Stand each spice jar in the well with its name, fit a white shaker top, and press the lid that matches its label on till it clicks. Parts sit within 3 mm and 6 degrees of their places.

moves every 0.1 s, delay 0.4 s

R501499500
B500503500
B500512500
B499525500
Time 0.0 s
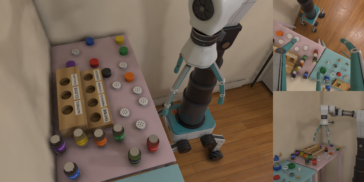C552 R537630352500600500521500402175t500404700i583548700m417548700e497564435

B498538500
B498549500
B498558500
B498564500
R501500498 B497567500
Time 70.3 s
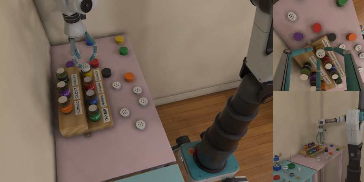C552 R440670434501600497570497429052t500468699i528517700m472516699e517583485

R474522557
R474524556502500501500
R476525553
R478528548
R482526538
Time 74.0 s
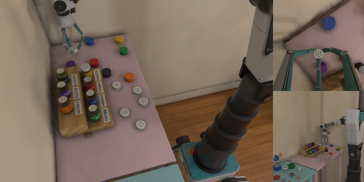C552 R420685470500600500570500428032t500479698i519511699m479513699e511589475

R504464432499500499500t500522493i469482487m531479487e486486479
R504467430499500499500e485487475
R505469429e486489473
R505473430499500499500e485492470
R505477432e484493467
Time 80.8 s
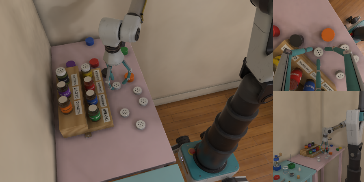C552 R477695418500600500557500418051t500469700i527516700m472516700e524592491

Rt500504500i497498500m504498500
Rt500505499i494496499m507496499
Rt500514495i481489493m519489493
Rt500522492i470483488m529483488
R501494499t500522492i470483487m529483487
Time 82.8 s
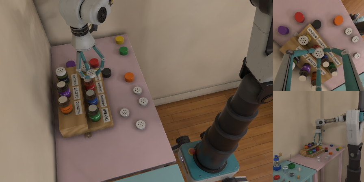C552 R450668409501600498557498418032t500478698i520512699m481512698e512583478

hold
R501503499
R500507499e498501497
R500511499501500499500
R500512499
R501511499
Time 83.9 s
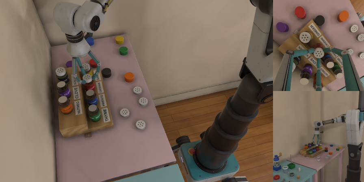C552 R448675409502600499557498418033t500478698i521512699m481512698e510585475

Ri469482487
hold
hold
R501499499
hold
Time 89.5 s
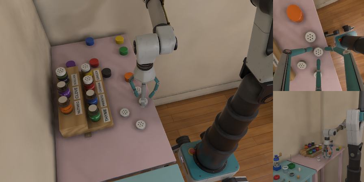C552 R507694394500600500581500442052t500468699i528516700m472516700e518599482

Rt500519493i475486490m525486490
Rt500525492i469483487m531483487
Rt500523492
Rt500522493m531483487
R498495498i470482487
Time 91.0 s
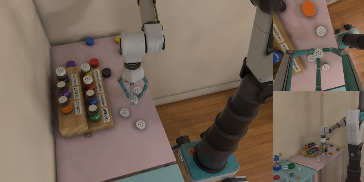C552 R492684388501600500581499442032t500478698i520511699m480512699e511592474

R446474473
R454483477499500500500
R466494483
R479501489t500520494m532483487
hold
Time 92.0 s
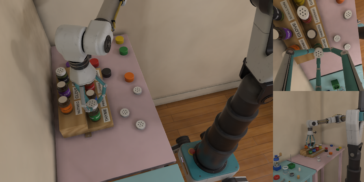C552 R457669372502600498581497442032t500478698i520512699m480512699e500586453

R502504499
R502508499
R503511499
R502511498e500504498
R502511498500500499500i468483486m532484486e500503498
R501510499
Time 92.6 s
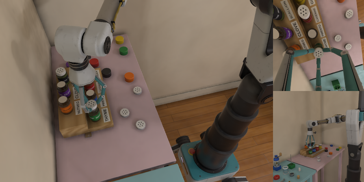C552 R457671372502600498581498442032t500478698i520512699m480512699e500586453

R501509500
R501506500
R502503499
R502501499
hold
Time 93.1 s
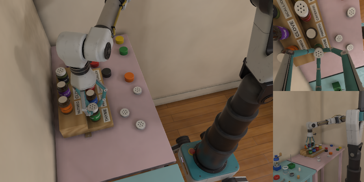C552 R458675372503600498581497442032t500478698i520512699m480512699e500588452

hold
Rt500510497i483492494m517492494
R502500499t500499500i500500501m500500501
Ri501500500m499500500
R501499499t500499500i501501500m499501500
Rt500499500i501501500m499501500
R502497499t500498500i502501500m498501500
R504488499t500493501i506504500m494503500
R507480499i506503500
R519476498i504502500
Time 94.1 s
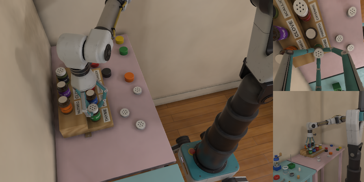C552 R458676372503600498581497442037t500476698i522513699m478513699e500588452

R533480496
R547493494501500501500t500499500
R556507492e504505510
R560521492501500501500
R561529491
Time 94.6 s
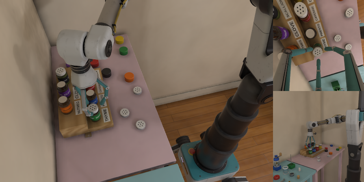C552 R461671371503600498581497442051t500469699i528516700m472516699e500586454

R560533492
R559535492501500501500
R555534493
R550532493
R539526494
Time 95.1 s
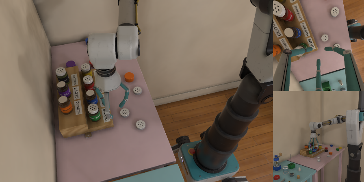C552 R482676368501600499581499442052t500468699i528516700m472516699e502591457

R528520496
R516512497
hold
hold
hold
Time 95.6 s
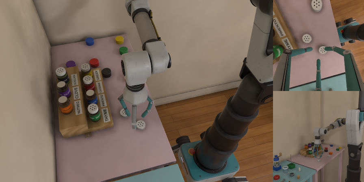C552 R501689366500600500581500442052t500468699i528516700m472516699e504600455

hold
R501504500
R501509500
R501514500e502505502
R501515500t500502500i497499500m502499500e501503500
R501512499t500508500i493496500m507496500e501503500
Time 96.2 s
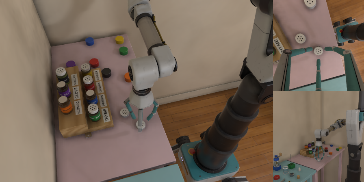C552 R504691365500600500581500442052t500468699i528516700m472516699e504601455

R501508499t500511500i490494500m510494500
R501504499t500501500i497498499m502498500
Rt500508498i488493496m512493497
Rt500517494i477486491m523487491
Rt500525491i470482487m531483487
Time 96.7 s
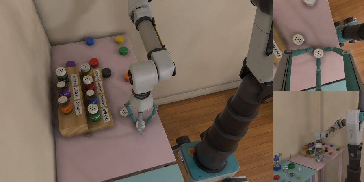C552 R504697365500600500581500442037t500475699i522513700m478513699e504603454

Ri470483488m529484488
Rt500522493m528483488
R500493499i470481488
R497482500i470481487
R488469501
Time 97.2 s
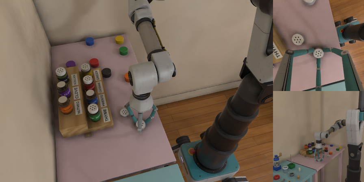C552 R504697365500600500581500442032t500478698i520512698m481512699e504603454

R476457502
R463452504
R452452505
R445456506500500499500
R441461506
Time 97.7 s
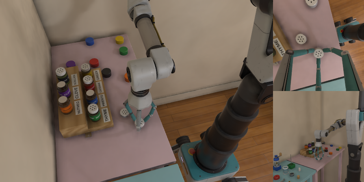C552 R501690366500600500581500442032t500478698i519512698m480511699e503599455

R438464507
R436467507t500521494i471480487m529484488e495480494
R435469507499500500500e495479493
R434471507
R434473507
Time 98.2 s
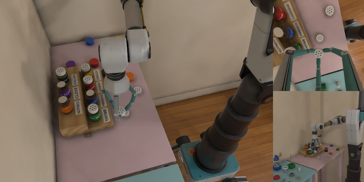C552 R479673369501600500581499442032t500478698i519512698m480511699e502588457

R433475508
R435478507500500500500
R437482507
R447488506
R461497504i470482487
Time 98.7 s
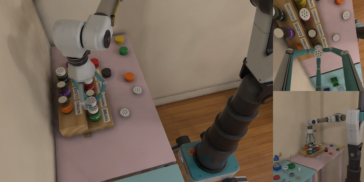C552 R452663372502600499581498442033t500477698i520511699m481512699e499582451

R477503503
R489504502
hold
hold
hold
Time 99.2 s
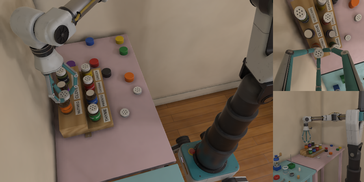C552 R432659375503600499581497442032t500477698i520512698m481512699e496580441

hold
R502503497
R502507496
R502511496e500502496
R502511497e499503495
R502510499
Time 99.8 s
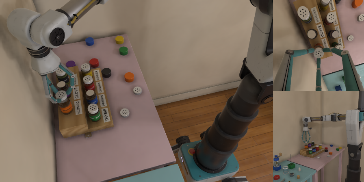C552 R431660375502600499581498442032t500477698i520512698m481512699e496581440

R502509499
R502508499
R501507499
hold
hold
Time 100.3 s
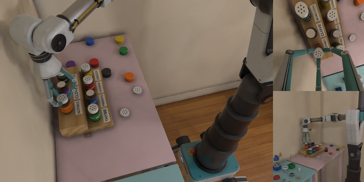C552 R431664374502600499581498442033t500477698i520512698m481512699e496582439

hold
Rt500511497i484491495m515491495
R502500500t500499500i500500501m500500501
Ri501500500m499500500
Rt500499500i501501500m499501500
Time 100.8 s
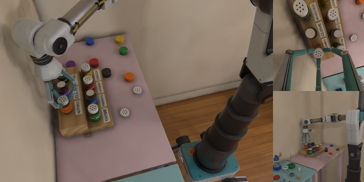C552 R431666374502600499581498442034t500477698i520512699m480512699e496583439

Rt500499500i501501499m499501499
Rt500498500i502501500m498501500
Rt500493501i506503500m494503500
hold
R501498499
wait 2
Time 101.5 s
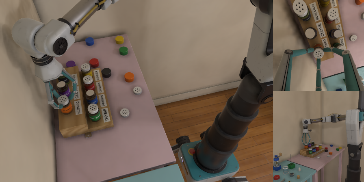C552 R431666375502600499581498442042t500472698i524514699m477514699e496583439

hold
R502498499
R502497499
R502491499
R501481500i501500501
R509476501
R523479502
R542489504
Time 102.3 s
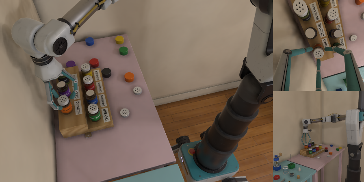C552 R431666374502600499581498442051t500468699i528516699m473516699e496583439

R557501506e509499541
R568511507501500500500
R572517507
R574522507501500500500
R573525507
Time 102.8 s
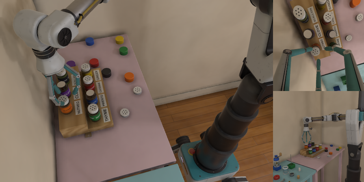C552 R438660375502600499581498442052t500468699i529516700m473516699e498581448

R570530507500500500500
R567536507
R559544506500500500500e512522519
R548549504
R534548503
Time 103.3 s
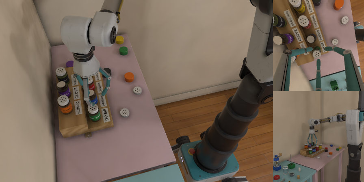C552 R466668378500600500581500442052t500468699i529516700m473516699e503585462

R521541501
R511529500
hold
hold
hold
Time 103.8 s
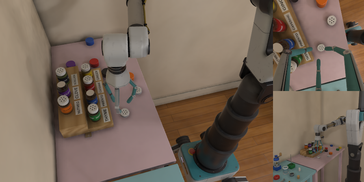C552 R486685380500600500581500442052t500468699i529516700m473516699e507594467

hold
hold
hold
R500504500
R499510500
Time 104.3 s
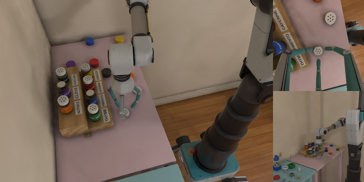C552 R487691380500600500581500442052t500468699i529516700m473516699e508596466

R499514500
R500515500t500502501i497498500m501499501
R501512499t500507501i492495500m506496501
R501508499t500512500i489494499m510494500
Rt500505499i494497499m506497499
Rt500512496i485492495m515491495
Rt500520493i474485490m526485490
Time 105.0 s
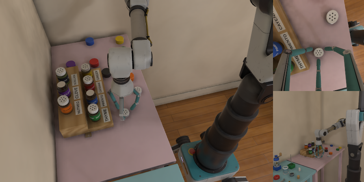C552 R487696380501600500581499442046t500471700i525514700m474515700e508599466

Rt500524492i468482487m531482487
hold
Rm531483487
R501494500
R500483500
R493468502
R484454504
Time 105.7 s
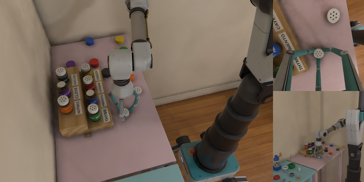C552 R487697380500600500581500442032t500478698i520511699m480511699e508599466

R472446508e497469508
R462446510500500499500e497468507
R453451513e497470505
R446458515499500498500e497475502
R444465516
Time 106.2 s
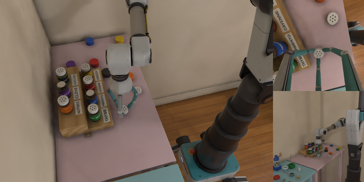C552 R484688381500600500581500442032t500478698i520511699m480511699e507593468

R444472515
R453483513
R466496509
R480504505
R491505502
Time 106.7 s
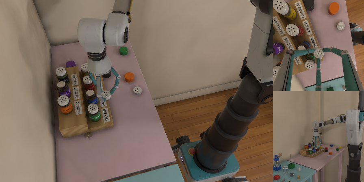C552 R464671387502600499581497442032t500478698i520511699m480511699e506584468

R497502501t500522493i469483487m532484487
hold
hold
hold
R502503499
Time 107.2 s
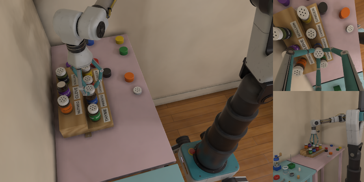C552 R453669390502600499581497442032t500478698i520511699m480511699e505584465

R502508499
R502511499t500521493i468484486
R502512499
R502511499
R502510499
R501508499
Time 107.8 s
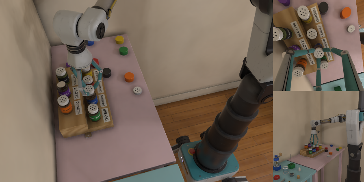C552 R453671391502600499581497442032t500479698i520511699m480512699e505585465

R501506499
hold
hold
Rt500515496i476487491m525487491
R502500499t500505499i492496498m509496498
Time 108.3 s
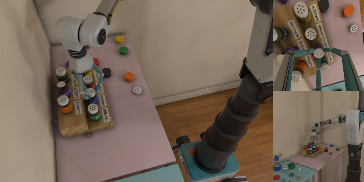C552 R453676391502600499581498442032t500479698i520512699m480512699e505587465

Rt500499500i501500500m499500500
R502499499t500499500i501501500m499501500
Rt500498500i501501500m498501500
R502497499t500498500i501501500
R502487499t500494500i505503500m495503500
R503478500t500494501i505503500
R514478505t500495501m496502500
R528486511t500497501i502501500e511492524
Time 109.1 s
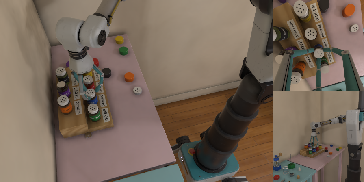C552 R453676390502600499581497442038t500476698i522513699m477514699e505587465

R544501518e517497533
R555513522500500501500
R562523525t500499500
R565527525
R565529526501500500500
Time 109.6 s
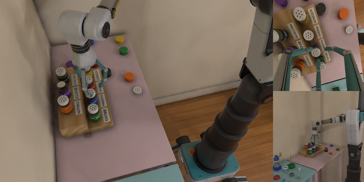C552 R459670393502600499581498442051t500469699i527516699m472516699e507584471

R564530525
R561530524501500500500
R557528522e527508527
R545524517e522507521
R533519511
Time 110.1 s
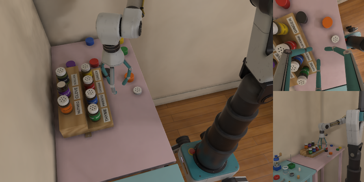C552 R484681403500600499581499442051t500468700i528516699m472516699e519589486

R519512506
hold
hold
hold
hold
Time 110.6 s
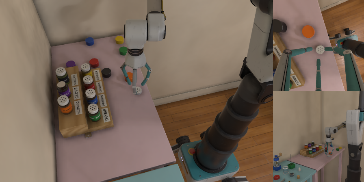C552 R501691410500600500581499442051t500468699i528516699m472516699e527592493

hold
R501499499500500501500
R501502499
R500507500
R500512500
R500514500
R501513499t500506500i496497500m505497500
R501510499t500511500i491494500m509494500
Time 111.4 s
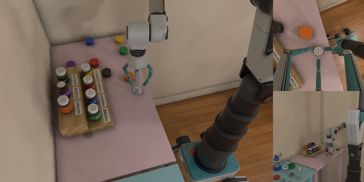C552 R501692410500600500581500442051t500468700i528516699m472516699e527593494

R501506499t500511500i490494500m510494500
Rt500506498i493496498m507496498
Rt500513496i483490494m517490494
Rt500521492i472484488m528484488
R501500499501500500500t500523492i470483487m531483487
